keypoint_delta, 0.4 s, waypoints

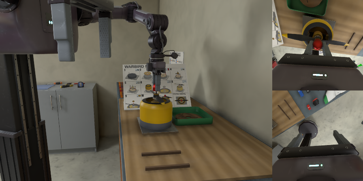R -78 4 324, 0 100 0, -30 0 -95, 110. L 92 173 857, 0 100 0, 18 0 -98, 32. Base. Camera 374, 0 21 98, 100 1 0

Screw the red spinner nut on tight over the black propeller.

R500500500 L500508501498501511503501487 B500500500
